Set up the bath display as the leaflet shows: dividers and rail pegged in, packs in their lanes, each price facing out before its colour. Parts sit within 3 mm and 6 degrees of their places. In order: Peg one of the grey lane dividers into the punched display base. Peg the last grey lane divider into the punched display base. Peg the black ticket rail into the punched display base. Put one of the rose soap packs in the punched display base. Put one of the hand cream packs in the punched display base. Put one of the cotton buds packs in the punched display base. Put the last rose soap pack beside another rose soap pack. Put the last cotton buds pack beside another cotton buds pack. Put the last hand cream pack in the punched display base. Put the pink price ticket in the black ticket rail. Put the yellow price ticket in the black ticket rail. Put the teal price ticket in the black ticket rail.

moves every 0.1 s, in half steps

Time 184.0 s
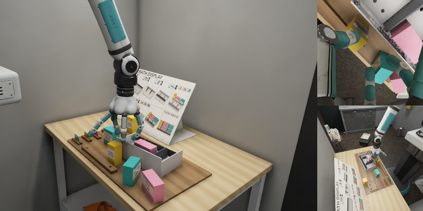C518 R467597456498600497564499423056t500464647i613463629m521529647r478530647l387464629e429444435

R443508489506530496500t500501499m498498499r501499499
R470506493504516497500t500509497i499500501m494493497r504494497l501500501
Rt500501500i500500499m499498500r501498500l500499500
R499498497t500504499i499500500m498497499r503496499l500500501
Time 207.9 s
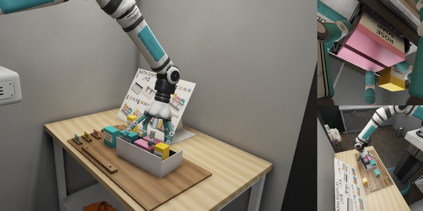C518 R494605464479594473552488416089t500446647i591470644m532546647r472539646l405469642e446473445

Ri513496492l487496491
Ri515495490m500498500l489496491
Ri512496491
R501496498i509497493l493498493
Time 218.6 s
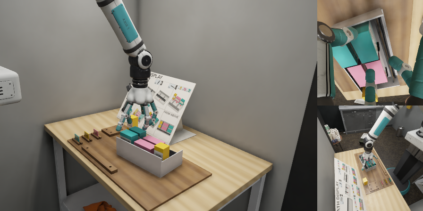C518 R482596483500600499592500460068t500458647i605466636m524533646r475535647l397467638e431453446

Ri507498494l491497493
R499494502503500499500t500502500i504499496m500499500r501498499l492497493
R494480522508500493500t500505500m497496500r503495499
R487466542516500485500t500508500m495493500r505492500
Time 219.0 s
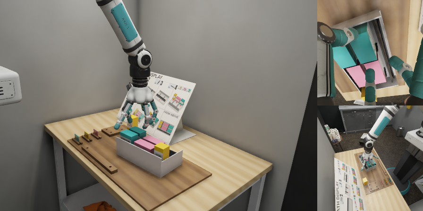C518 R482594485502600502592499460065t500460647i610464632m524533646r476534646l388463630e430451445

R480468566524500478500t500505500m497496500r503496500l499500499
R477476582528502473500t500505500m497496500r503496500
R474484592524502478500t500501500m500499500r501499500
R476490593515502487500t500508497i502499498m496494498r505493498l500501500
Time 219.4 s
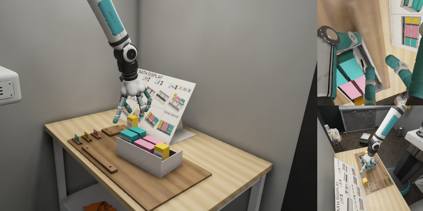C518 R477589502519596519590491458053t500466647i609465633m520528646r479528647l389464631e422446449

R480494594502502501500t500501500i504499496m500499500r501499500l498499498
R480500593493502510500t500503499i503499497m498498499r502498499l498499498
R482512584490500513500t500511496i501500499m494492496r506492496l500499500
R485528568490500513500t500501500i504499497m499500500r501499500l498499498
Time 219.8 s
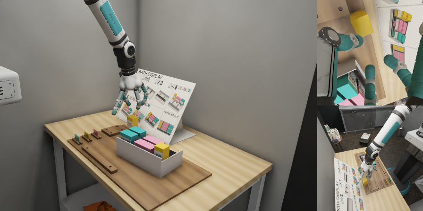C518 R473590523515598515590493457042t500472645i609465633m518524645r483524645l389464631e420454459

R492542536494500508500t500506498i502499498m496495498r504495498l501500500
R498546510t500492503i504499496m503504503r496505503l498500498
R500530496r497504502
Ri502499498
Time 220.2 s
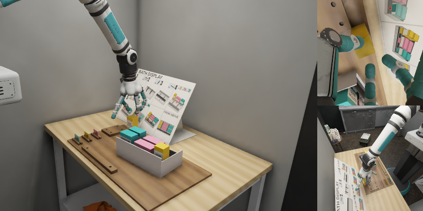C518 R472598528511599512590495457043t500470646i612464630m517524646r483524646l388464630e422462464

hold
Rm501501500
R501500498
R501510498
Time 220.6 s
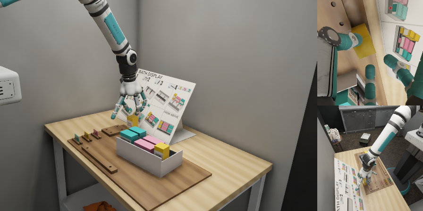C518 R472599528512599513590495457047t500468646i613463629m519526646r481526646l387464629e422462464

R501520498
R501526498
R502526496
R502520496
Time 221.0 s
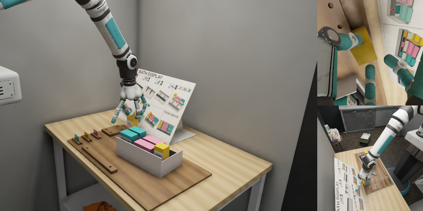C518 R472604528512599513590495457048t500468646i613463629m519526646r481526646l387464629e423466466

R500514496
hold
hold
R501498498
hold
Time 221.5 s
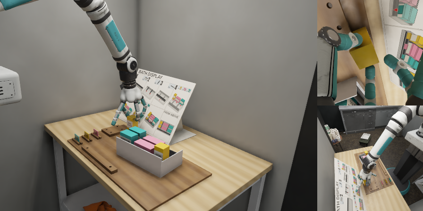C518 R472606528512599513590495457048t500468646i613463629m519526646r481526646l387464629e423467466

Rt500501500m499499500r501499500
Rt500504500m497496500r503496500
hold
Rt500504500m497496500r503496500
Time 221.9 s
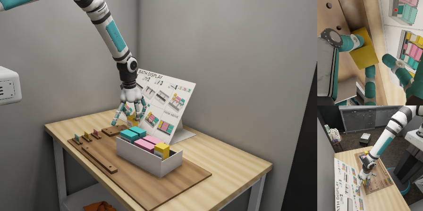C518 R472606528512599513590495457041t500471646i613463629m516523647r484523647l387464629e423468466

Rt500502500m498497500r502497500
Rt500503499i499501501m499498499r501498499l501500501
Rt500506497i495502505m498497498r503495497l505502505
Ri494502505l506502505
R499494497t500506498i494502505m498497499r504494498l506502505
